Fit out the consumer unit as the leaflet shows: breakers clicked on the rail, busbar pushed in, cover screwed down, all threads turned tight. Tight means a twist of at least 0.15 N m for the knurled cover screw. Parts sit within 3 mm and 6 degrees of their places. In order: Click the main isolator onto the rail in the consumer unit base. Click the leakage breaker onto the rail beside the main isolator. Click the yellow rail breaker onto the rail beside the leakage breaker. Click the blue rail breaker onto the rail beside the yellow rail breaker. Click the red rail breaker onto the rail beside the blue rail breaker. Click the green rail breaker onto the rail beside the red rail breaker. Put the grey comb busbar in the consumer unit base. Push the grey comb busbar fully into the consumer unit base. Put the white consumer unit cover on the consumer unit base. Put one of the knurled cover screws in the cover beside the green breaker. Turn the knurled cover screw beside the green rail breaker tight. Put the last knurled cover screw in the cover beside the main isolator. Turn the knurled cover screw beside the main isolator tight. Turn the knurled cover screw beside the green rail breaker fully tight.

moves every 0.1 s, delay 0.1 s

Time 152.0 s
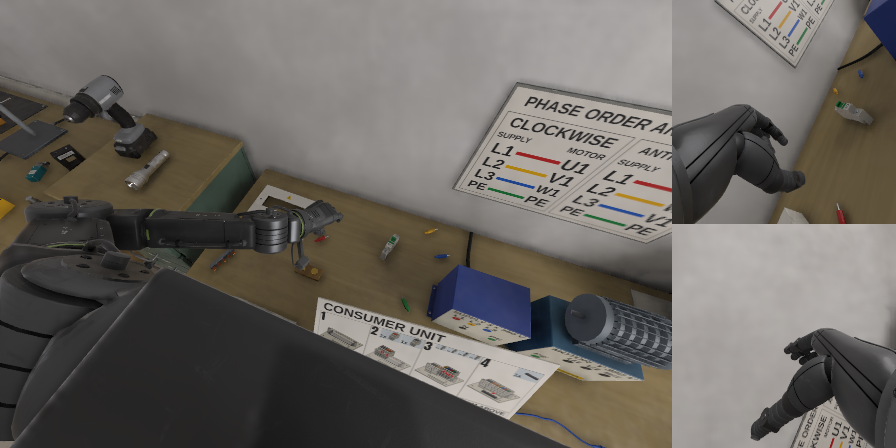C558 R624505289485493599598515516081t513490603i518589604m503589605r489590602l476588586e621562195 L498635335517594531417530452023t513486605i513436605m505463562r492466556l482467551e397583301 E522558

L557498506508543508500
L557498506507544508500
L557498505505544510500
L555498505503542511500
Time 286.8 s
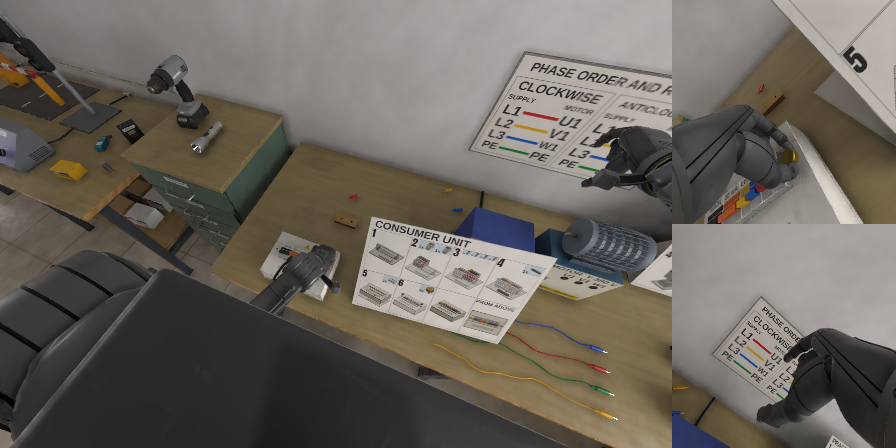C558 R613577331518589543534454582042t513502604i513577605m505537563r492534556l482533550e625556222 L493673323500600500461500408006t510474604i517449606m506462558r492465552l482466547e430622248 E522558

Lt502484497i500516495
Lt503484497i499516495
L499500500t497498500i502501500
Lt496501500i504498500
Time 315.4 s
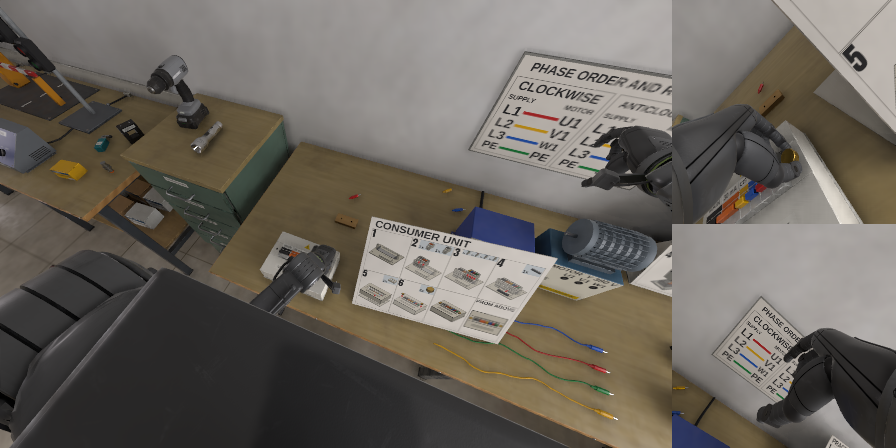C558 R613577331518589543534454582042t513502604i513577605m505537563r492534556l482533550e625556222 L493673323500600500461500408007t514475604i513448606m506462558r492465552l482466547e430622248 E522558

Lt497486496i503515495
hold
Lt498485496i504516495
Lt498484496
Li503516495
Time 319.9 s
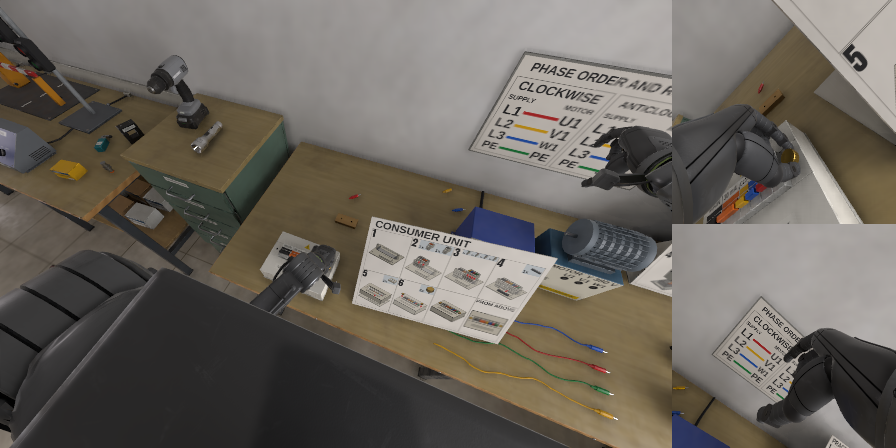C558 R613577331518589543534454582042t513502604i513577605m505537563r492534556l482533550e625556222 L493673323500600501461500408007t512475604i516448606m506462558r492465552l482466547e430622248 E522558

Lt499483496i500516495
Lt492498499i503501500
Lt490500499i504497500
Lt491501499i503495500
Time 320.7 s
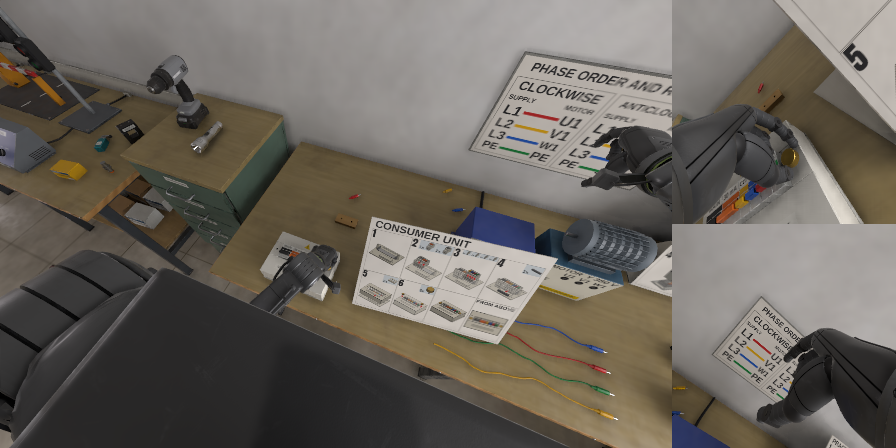C558 R613577331518589543534454582042t513502604i513577605m505537563r492534556l482533550e625556222 L493673323500600500461500408009t504476604i523447606m506462558r492465552l482466547e430622248 E522558

Lt507497499i494504499
Lt503489498i499511498
Lt501484496i502516496
Lt497486497i502516496
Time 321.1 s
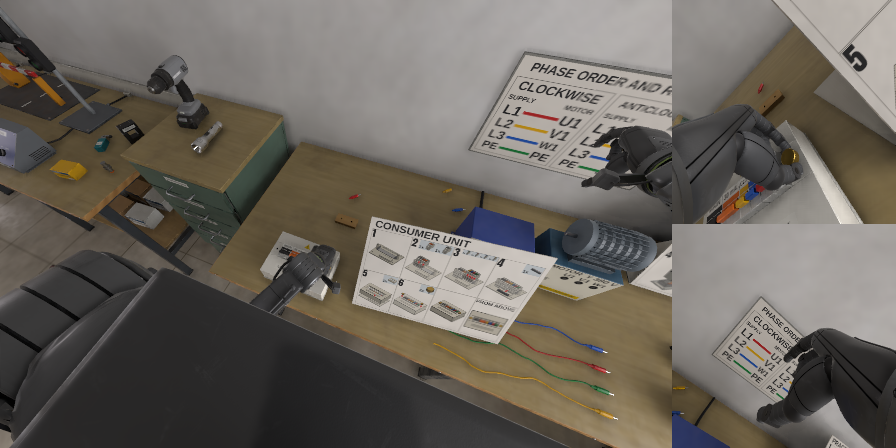C558 R613577331518589543534454582042t513502604i513577605m505537563r492534556l482533550e625556222 L493673323500600500461500408009t515476604i513447605m506462558r492465552l482466547e430622249 E522558

hold
Li503515495
Lt498486496
Lt497485495i504516494
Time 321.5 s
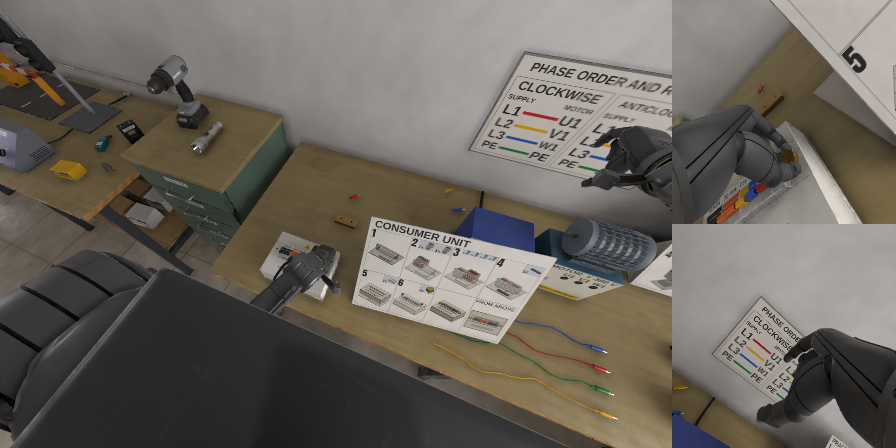C558 R613577331518589543534454582042t513502604i513577605m505537563r492534556l482533550e625556222 L493673323500600501461500408007t513475604i513448606m506462558r492465552l482466547e430622249 E522558

Lt497484496
Li502516495
Lt497483496
L498500500i499515495
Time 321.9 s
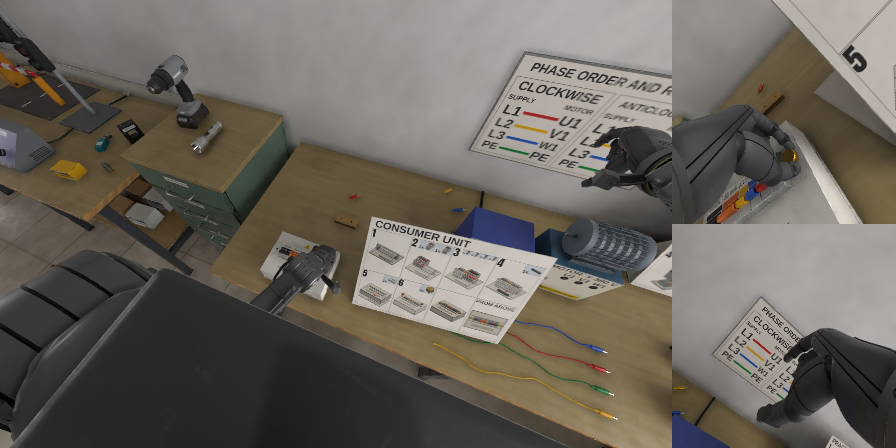C558 R613577331518589543534454582042t513502604i513577605m505537563r492534556l482533550e625556222 L493673323500600500461500408005t513474605i519450606m506462558r492465552l482466547e430622248 E522558

Lt491497499i503502500
Lt490500499i505498500
Lt489501499i505496500
Lt496502499i501495500
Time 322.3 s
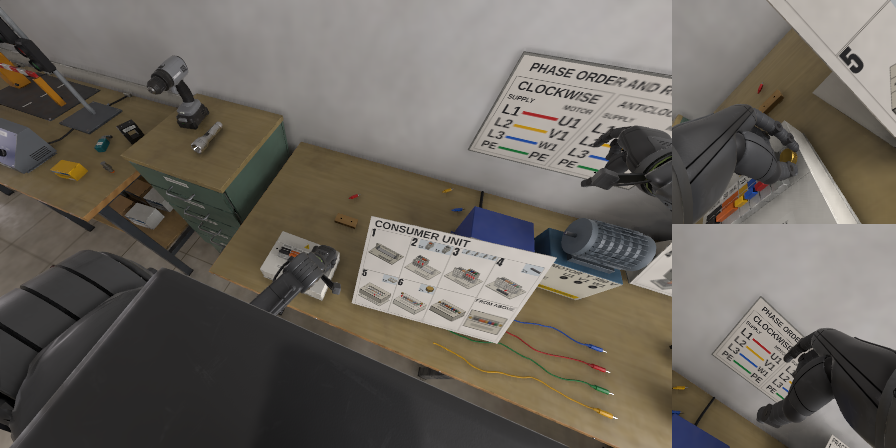C558 R613577331518589543534454582042t513502604i513577605m505537563r492534556l482533550e625556223 L493673323500600500461500408004t506474605i524453606m506462558r492465552l482466547e430622249 E522558

Lt504505500i495494500
L499499499t509506500i489494500
Lt512505500i488496500
Lt509500499i492501499
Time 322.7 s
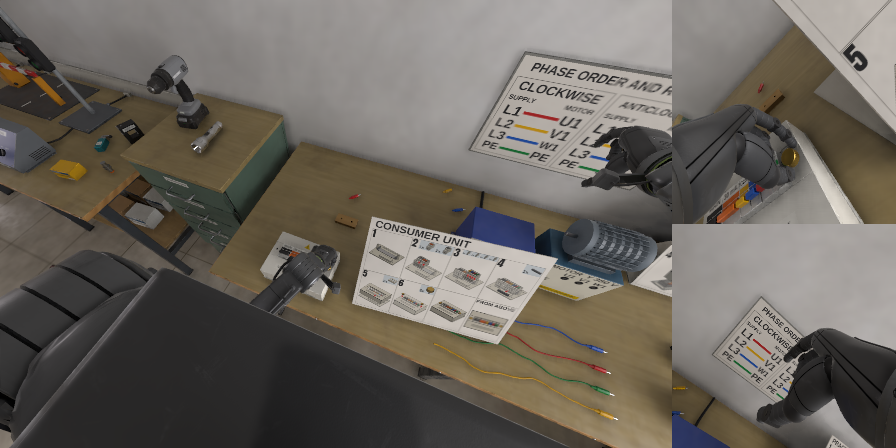C558 R613577331518589543534454582042t513502604i513577605m505537563r492534556l482533550e625556222 L493673323500600500461500408011t506477604i520446606m506462558r492465552l482466547e430622248 E522558

Lt505492498i498508498
Lt501485497i501515497
Lt500485496i502516496
L499499499t497487497
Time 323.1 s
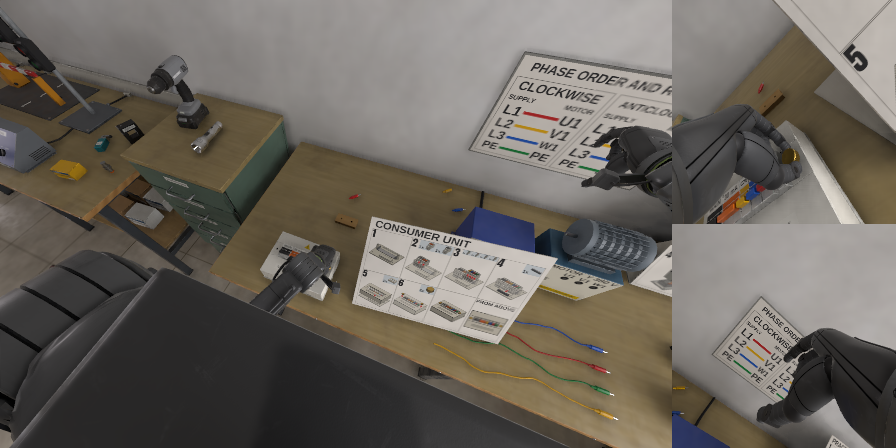C558 R613577331518589543534454582042t513502604i513577605m505537563r492534556l482533550e625556222 L493673323500600500461500408008t515475603i513447605m506462558r492465552l482466547e430622248 E522558

Li503515495
Lt497486496
Li504516495
Lt497485496
Lt497484496i503516494
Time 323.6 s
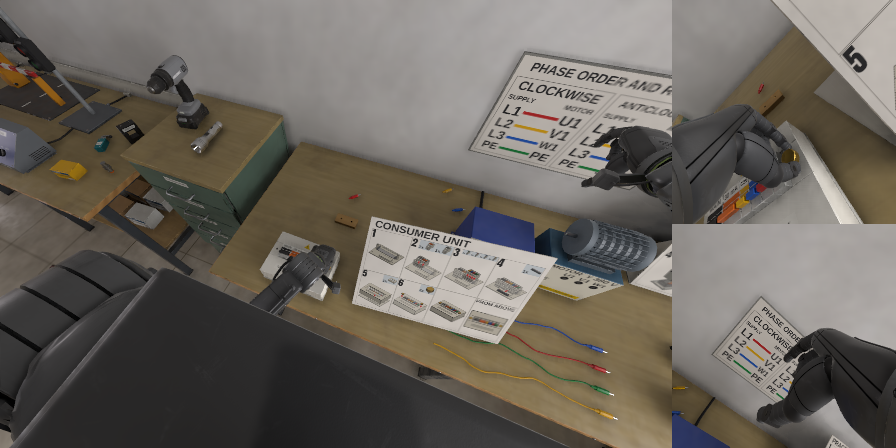C558 R613577331518589543534454582042t513502604i513577605m505537563r492534556l482533550e625556222 L493673323500600500461500408007t513474604i515448606m506462558r492465552l482466547e430622248 E522558

Li501516494
Lt497484496i500517494
Lt498484496
Lt497491498i499509497
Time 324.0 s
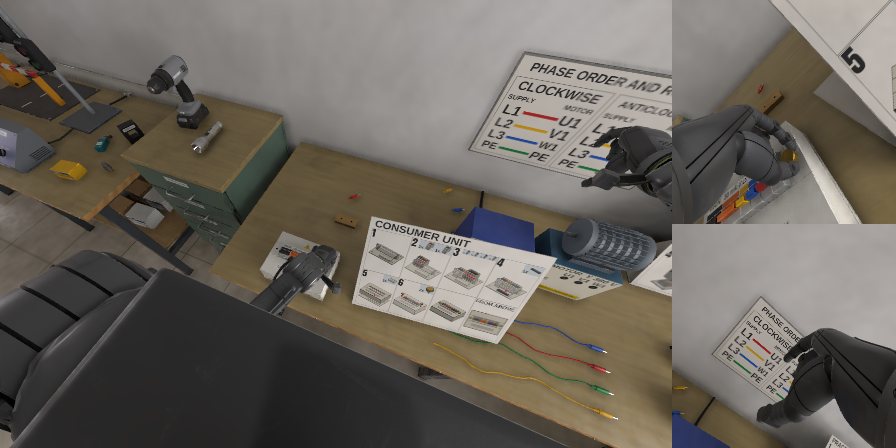C558 R613577331518589543534454582042t513502604i513577605m505537563r492534556l482533550e625556223 L493673323500600500461500408004t512473605i521451606m506462558r492465552l482466547e430622249 E522558

Lt492497499i502500500
Lt489501499i505496501
Lt491502499i503495501
Lt500504499i498493500
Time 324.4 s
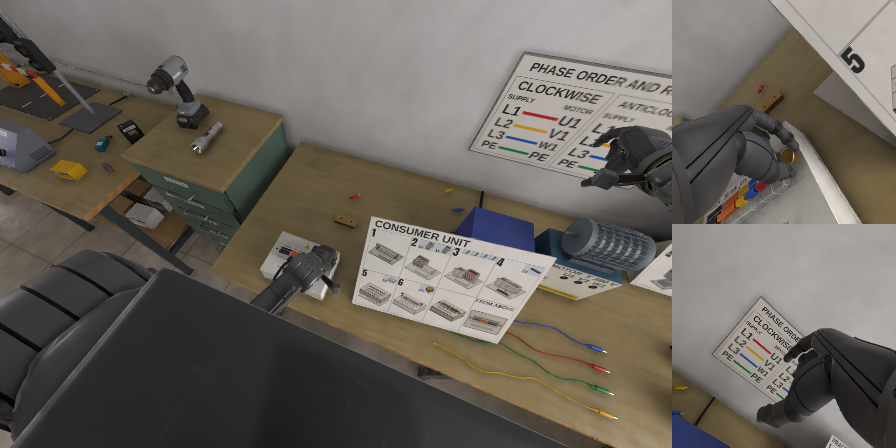C558 R613577331518589543534454582042t513502604i513577605m505537563r492534556l482533550e625556223 L493673323500600500461500408004t505474605i524453605m506462558r492465552l482466547e430622249 E522558

Lt508506500i492493500
Lt511505500i489495500
Lt499499500i501501500
Lt499499500i501500500m500501502r500500501l500500501
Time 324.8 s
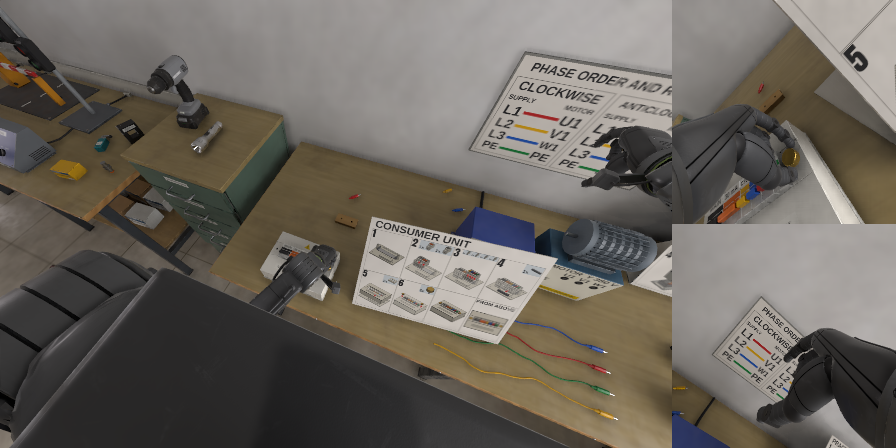C558 R613577331518589543534454582042t513502604i513577605m505537563r492534556l482533550e625556222 L493673323500600500461500408012t509479604i518445606m506462558r492465552l482466547e430622248 E522558

Lt502500500i497498500m499501504r500500502l501501503
hold
L499500499500497500500t504503500i495496500
L499500499500492500500i497498499r500501501e508501496
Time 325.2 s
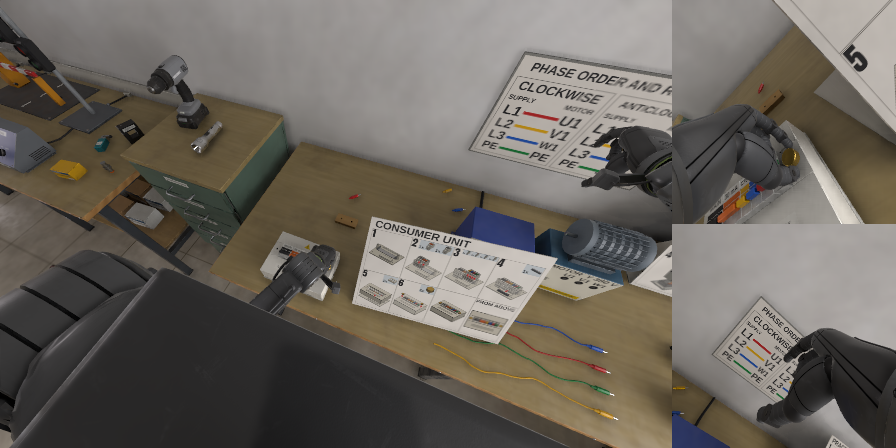C558 R613577331518589543534454582042t513502604i513577605m505537563r492534556l482533550e625556222 L493673323500600500461500408012t511478604i516443606m505463562r492465554l482467549e430622248 E522558

L499500499500487500500e511502496
L500500499500482500500e513502497
L500500499500479500500r500501501e514503498
L500500500500477500500e515503499
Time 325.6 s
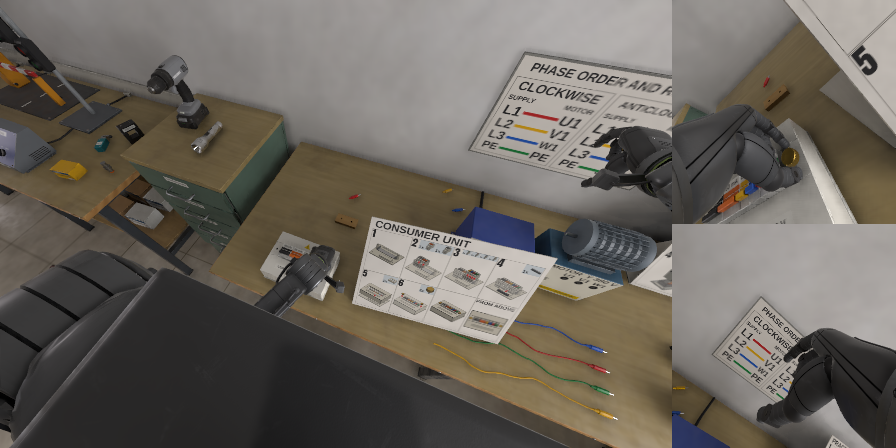C558 R613577331518589543534454582042t513502604i513577605m505537563r492534556l482533550e625556222 L493673323500600500475500403015t512480604i513442605m505463562r492466555l483467550e434622247 E522558

L499500500500477500500e513503502
L499500500500480500500e509503506
L499500500500485500500
L499500500500491500500e503501505
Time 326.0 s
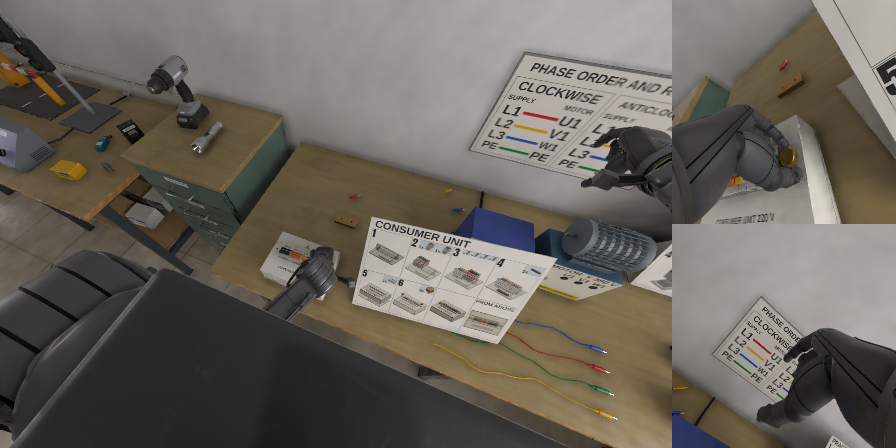C558 R613577331518589543534454582042t513502604i513577605m505537563r492534556l482533550e625556222 L493673323500600500498500400015t512480604i513442605m505463562r492467556l483467550e437623248 E522558

hold
hold
hold
hold
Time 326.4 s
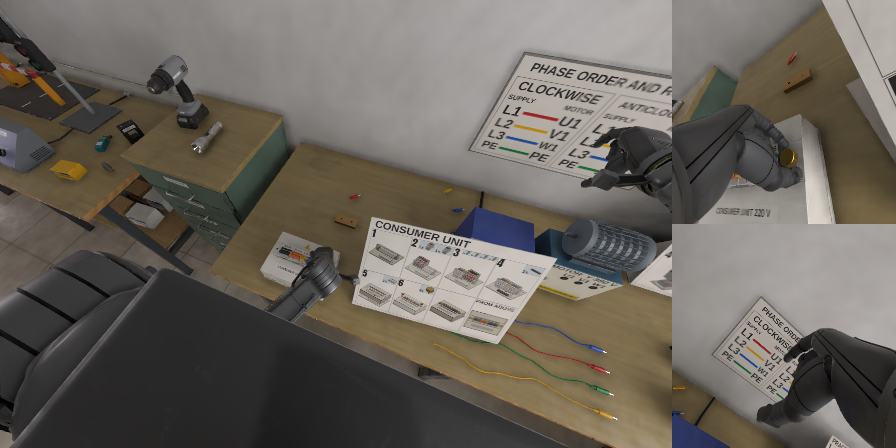C558 R613577331518589543534454582042t513502604i513577605m505537563r492534556l482533550e625556222 L493673323500600500504500400015t512480604i513442605m505463562r492467556l483467550e438624248 E522558

Lt500497500i499501500
Lt500495500i499504500
Li500504500
Lt500496500i500504500
Lt500496500i500504500
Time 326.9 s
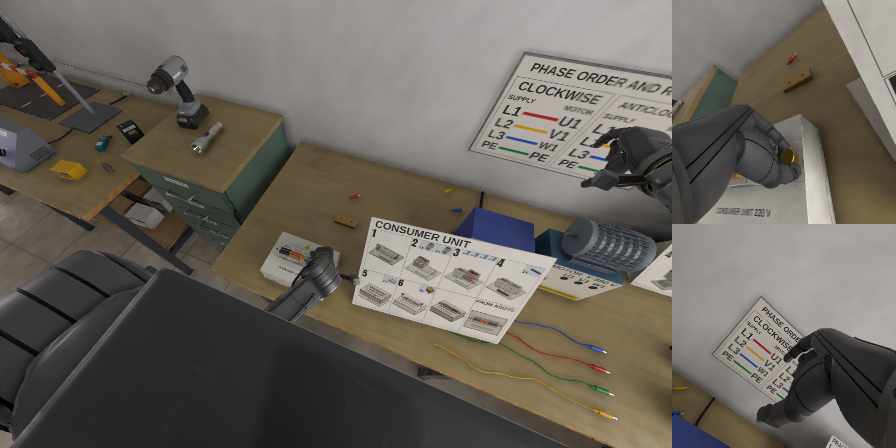C558 R613577331518589543534454582042t513502604i513577605m505537563r492534556l482533550e625556222 L493673323500600500504500400009t512476604i513445605m505463562r492467556l483467550e437624248 E522558

Lt500501500i500504500
Lt500499500i500501500
Lt501487496i502512496m500500499r500499499l500500499
Lt503475490i504523490m500500497r500500497l500500498
Lt504469485i506529485
Lm500500497l500500498
Lt503473488i502526487m500500497r500500498l500500498
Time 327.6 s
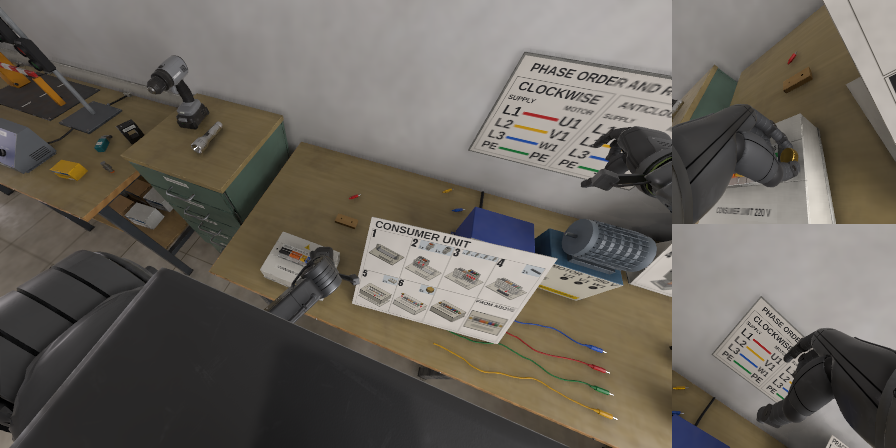C558 R613577331518589543534454582042t513502604i513577605m505537563r492534556l482533550e625556222 L493674323500600500504500400005t513473604i516448605m505463560r492466553l482467548e438623248 E522558

L499499500500501500500t503476490i503523489r500500498
L498499500500505500500t503478491i503521491m500500497r500500498l501500498e488499509
L498499499500511500500t503486495i501513495r500500498e480498513
L499499500500516500500t502487496i500512496m500500498r500500498l500499498
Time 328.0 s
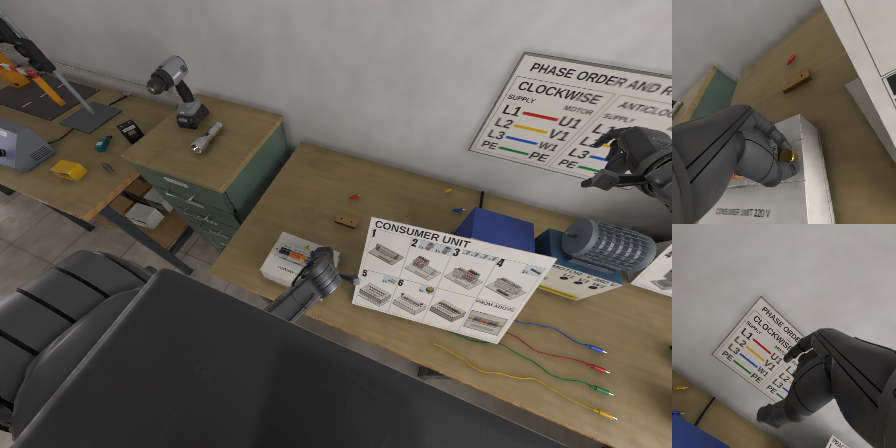C558 R613577331518589543534454582042t513502604i513577605m505537563r492534556l482533550e625556222 L493674323500600500502500400005t512474604i515448605m505463557r492467551l482467546e437623249 E522558

L499499500500518499500t502483494i500516494m500500498r500500498l500500498
L499499500500519499500t502480492i503519492l500500498
L499499499500519499500t502476491i504522491m500499498r499499499l500499499
L499499499500519500500t502474489i505524489
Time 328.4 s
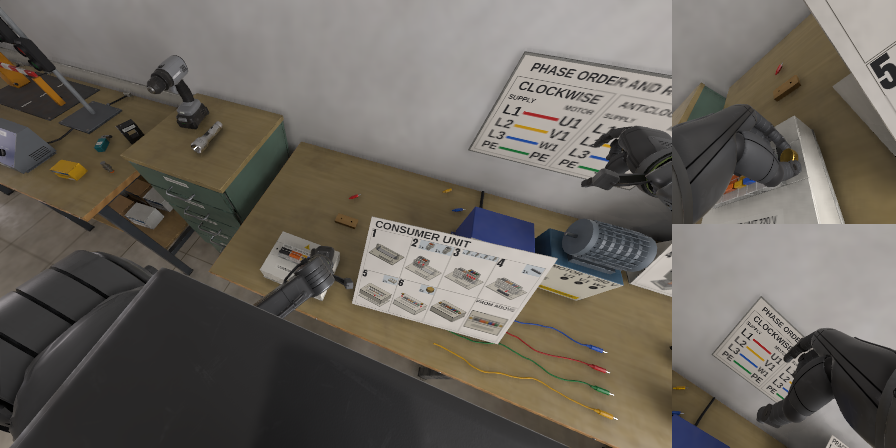C558 R613577331518589543534454582042t513502604i513577605m505537563r492534556l482533550e625556222 L493673323500600500485500401006t514474604i513448605m505463554r492467549l482467544e429622253 E522558

L499499500500519500500t501472487i505527487
L499499500500519500500t500471486i506528485r500499499l500499499
L499499500500519499500
L500499500500519499500t498471486r500499499
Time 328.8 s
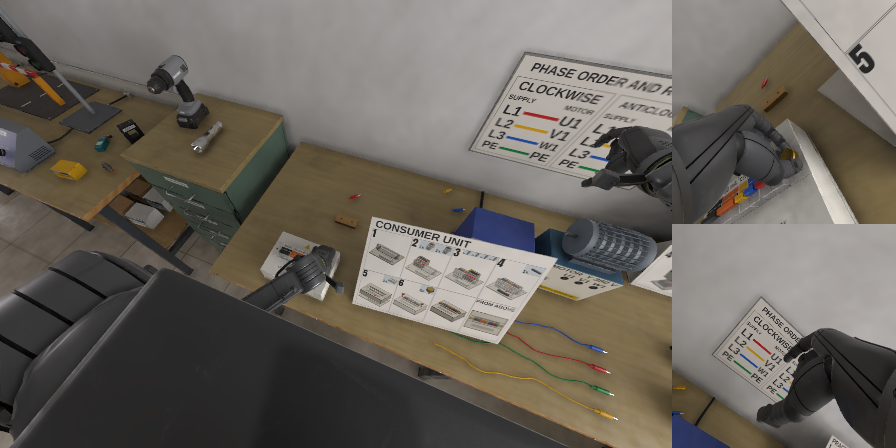C558 R613577331518589543534454582042t513502604i513577605m505537563r492534556l482533550e625556222 L493673323499600500465500406005t517473604i513448605m505462553r491466548l482465543e423620259 E522558

L500499500500518499500
L500499499500515500500
L500499499500511500500
L499499500500509500500
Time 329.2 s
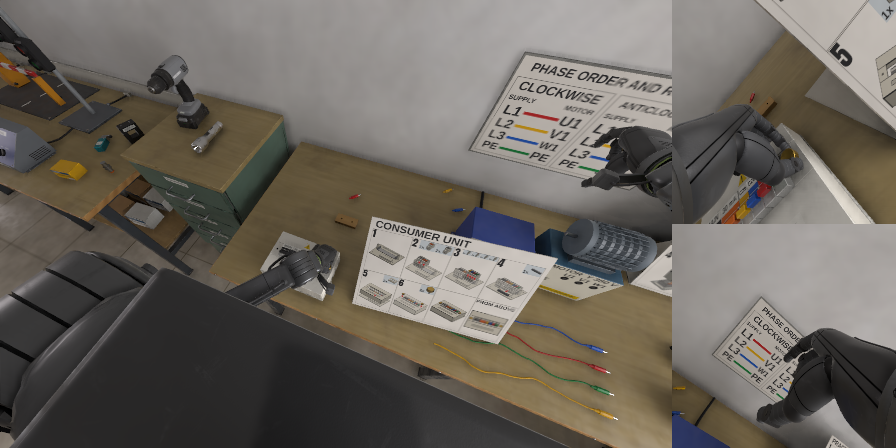C558 R613577331518589543534454582042t513502604i513577605m505537563r492534556l482533550e625556222 L493673323500600500448500415005t518473604i513448605m505462553r492465547l482465542e417617264 E522558

L498499500500507500500t496472486r500499500
L498499500500507500500
L498499500500507499500
L498499501500510500500
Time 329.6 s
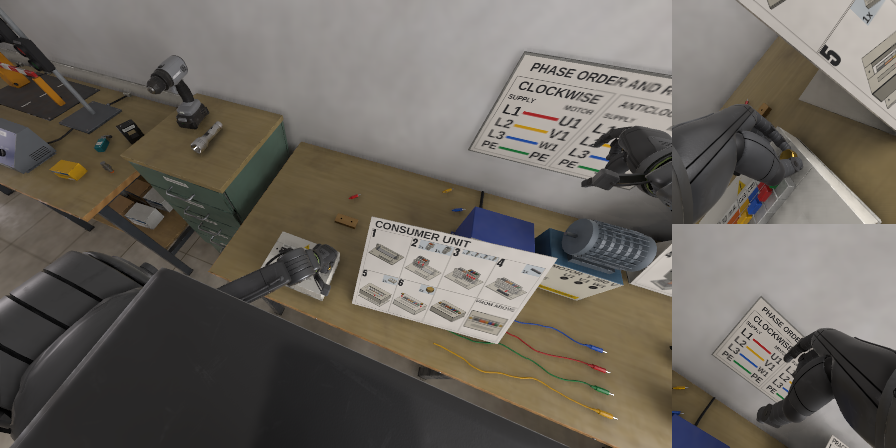C558 R613577331518589543534454582042t513502604i513577605m505537563r492534556l482533550e625556222 L493673323500600500440500420004t517472604i513449604m505462553r492464547l482465542e415616267 E522558

L498499501500513500500
L498499501500511500500t495472486i506528485
hold
hold
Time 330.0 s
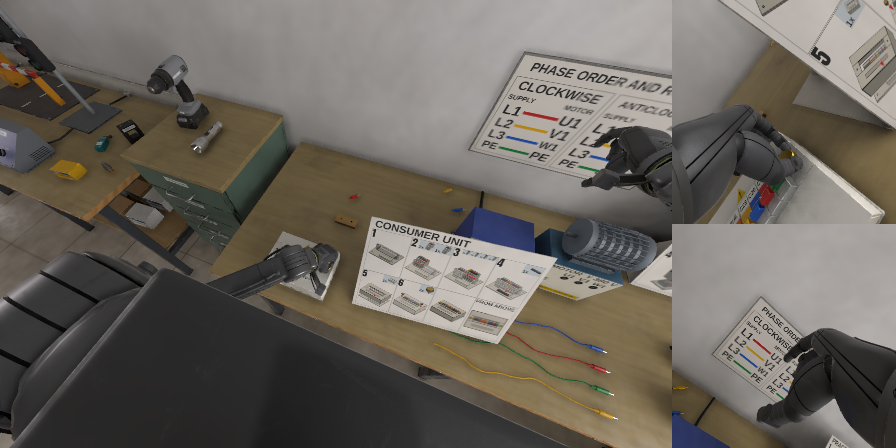C558 R613577331518589543534454582042t513502604i513577605m505537563r492534556l482533550e625556222 L493673323500600500431500427004t518472604i513449604m505462553r492464547l482465542e412613272 E522558

Lt494473487
hold
hold
hold
hold
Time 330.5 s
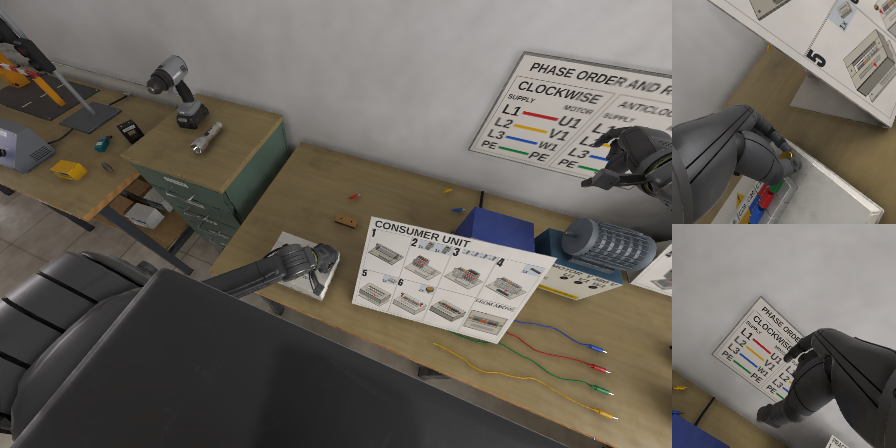C558 R612577331518589543534454582042t513502604i513577605m505537563r492534556l482533550e625556223 L493673322500600500429500429002t516471603i513450604m505462553r492464547l482465542e411613273 E522558

Lt494473486
hold
hold
L498500500500500500500
hold
Lt493473486i505527485
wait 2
Lt504474487i503520488
Lt505473487i502516491
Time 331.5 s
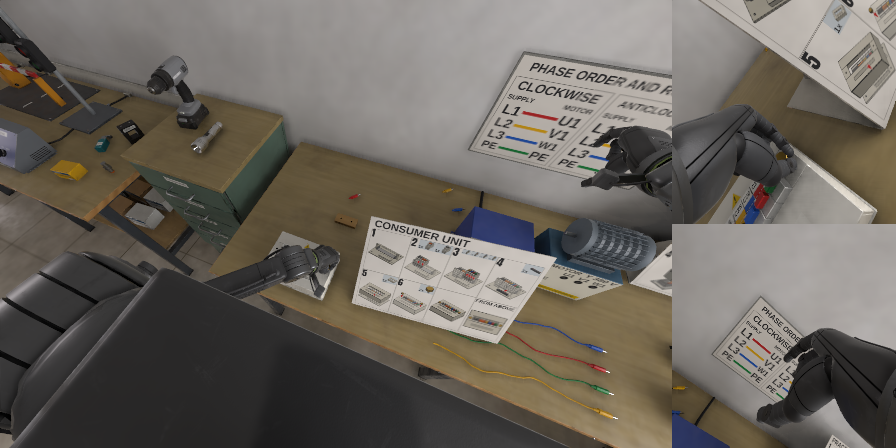C558 R612577331518589543534453582042t513502604i513577605m505537563r492534556l482533550e624556223 L494674321500600499429500429000t511469602i516463599m505462553r492464547l482465542e411613273 E522558

Li502513493
Lt504478491i501508496m500500501r500500501l500500501
Lt503494498i499494502m500501505r500500503l501502502
Lt501509501i497480505m500501507r500502506l500502506
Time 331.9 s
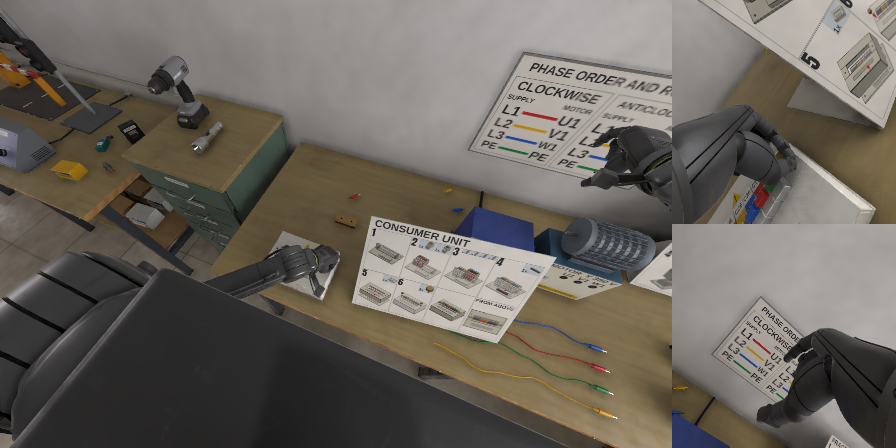C558 R612577331518588543534453582042t513502604i513577605m505537563r492534556l482533550e625556224 L494674322500600499429500430000t511469603i516464600m505462553r492464547l482465543e411613273 E522558

Lt501512501i497476505m500499506r500501504l501502506
Li496472506m500500505
Li495468506r500500502
Li494466505m500501502l500500501
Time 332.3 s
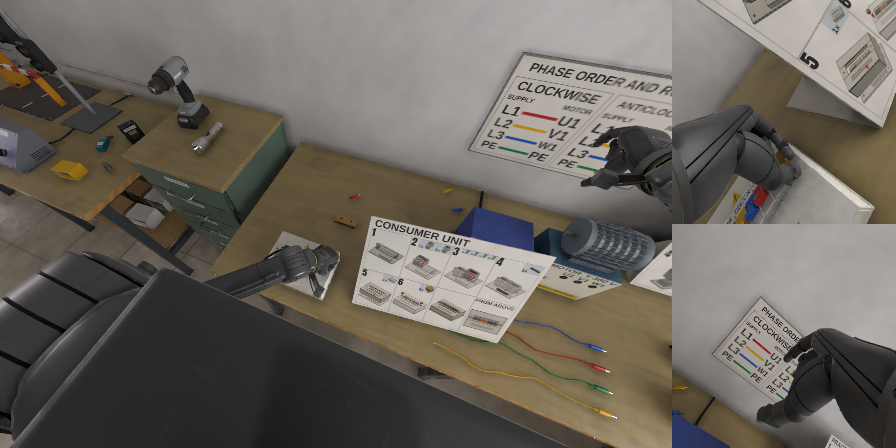C558 R613577331518588543534453582042t513502604i513577605m505537563r492534556l482533550e625556224 L494674321500600499429500430005t512479604i516460600m505463560r492465552l482467549e411613273 E522558

Li496479500
Li500503500r500500501
Li502511500
Li502512500
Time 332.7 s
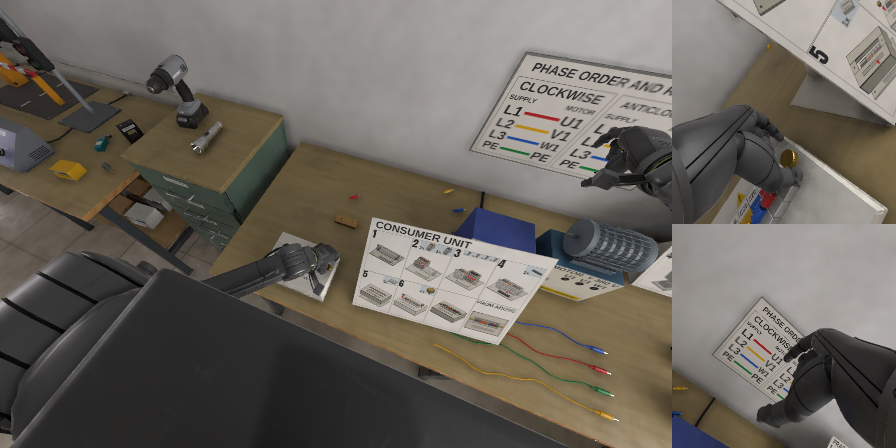C558 R613577330518589543534454582042t513502604i513577605m505537563r492534556l482533550e625556221 L494674322500600500429500429023t512481604i510428605m505464562r492466554l482467550e412613272 E522558

Li501506500r500501501
hold
hold
Li500501500
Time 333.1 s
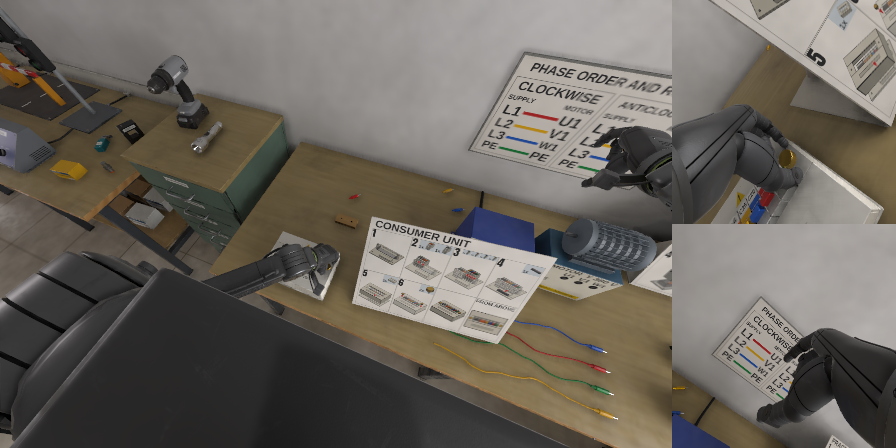C558 R613577331518589543534454582042t513502604i513577605m505537563r492534556l482533550e625556222 L493673322500600500429500429017t512481604i512439605m505464562r492466555l482467550e412613273 E522558

hold
hold
hold
hold
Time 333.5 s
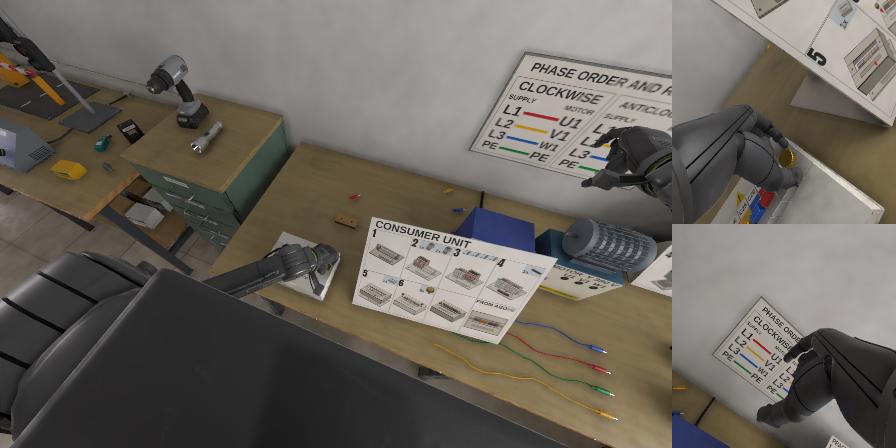C558 R613577331518589543534454582042t513502604i513577605m505537563r492534556l482533550e625556222 L493673322500600500429500429017t512481604i513439605m505464562r492466555l482467550e412613272 E522558

L499499501500495500500i500501500
L498499502500489500500t500497500i500504500
L498499501500483500500t500501500i500501500
L498499500500479500500t500501500
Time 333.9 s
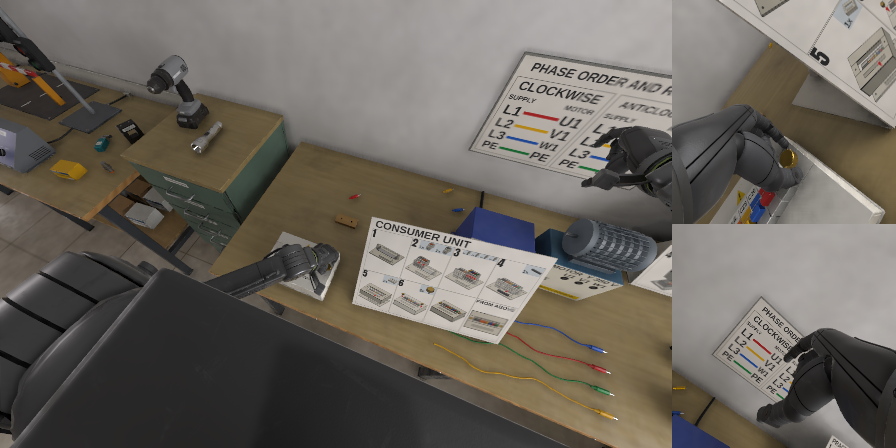C558 R613577331518589543534454582042t513502604i513577605m505537563r492534556l482533550e625556222 L493673323500600500432500426016t512481604i513440605m505464562r492466555l482467550e413614271 E522558

L498499500500477500500t500501500
L498499500500476500500
L499499500501476500500
L499499500501476500500
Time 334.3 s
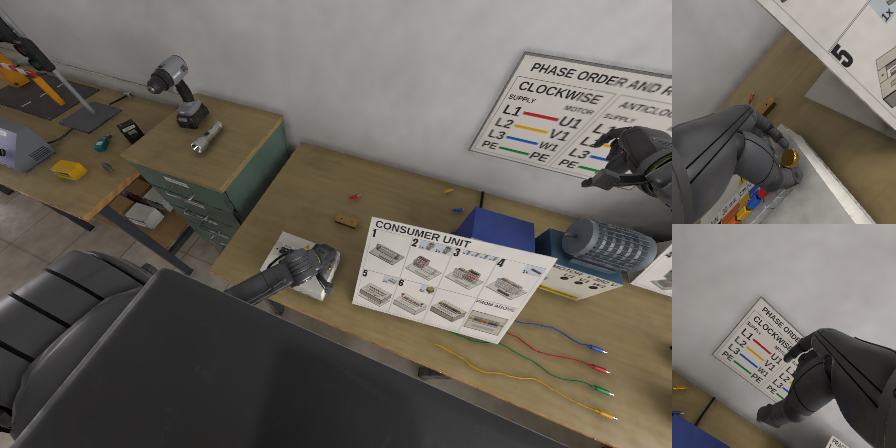C558 R613577331518589543534454582042t513502604i513577605m505537563r492534556l482533550e625556222 L493673323500600499451500413017t512481604i513440605m505464562r492466555l482467550e418618263 E522558

L499499500501476501500
L499500499500475501500
L499500500500475500500
L499500500500476500500
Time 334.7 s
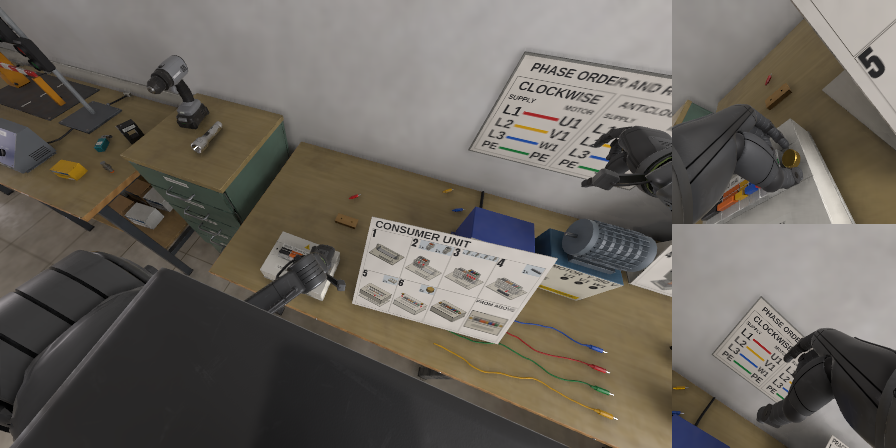C558 R613577331518589543534454582042t513502604i513577605m505537563r492534556l482533550e625556222 L493673323500600500475500403016t512481604i513440605m505464562r492467555l482467550e427621255 E522558

L499499500500479500500
L499499499501482501500
L499499499501488501500
Le507501499
